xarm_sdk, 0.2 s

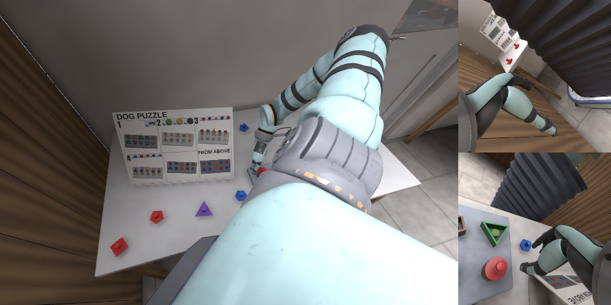R 173 -448 874, 0 -1 -100, -14 99 -1, 23, tips 13 14 104, 13 64 105, 5 36 62. L 67 330 815, 0 0 -100, -62 79 0, 81, tips 13 10 103, 18 -89 104, 3 -90 105. Base. Head -55 52. Camera 47 -62 1477, 33 -50 -80, -82 -57 2
right.set_servo_cartesian([173.2, -447.5, 874.3, -179.5, 0.2, -171.7])
right.set_gripper_position(244)
right.move_thumb(12.7, 14.3, 104.4)
right.move_index(13.0, 64.0, 105.4)
right.move_middle(4.9, 36.0, 61.9)
left.set_servo_cartesian([66.6, 329.5, 815.1, -179.9, 0.1, -141.8])
left.set_gripper_position(850)
left.move_thumb(12.7, 10.3, 103.3)
left.move_index(17.8, -89.0, 104.3)
left.move_middle(3.4, -89.5, 105.2)
base.move(0.0, 0.0, 0.0)
head.move(-54.9, 52.1)

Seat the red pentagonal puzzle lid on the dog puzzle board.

right.set_servo_cartesian([198.6, -402.3, 874.8, -179.8, 0.1, -171.7])
right.set_gripper_position(245)
right.move_thumb(12.6, 14.0, 104.4)
right.move_index(12.9, 63.9, 105.4)
right.move_middle(5.2, 36.2, 61.6)
left.set_servo_cartesian([66.7, 329.5, 815.0, -179.8, 0.1, -141.8])
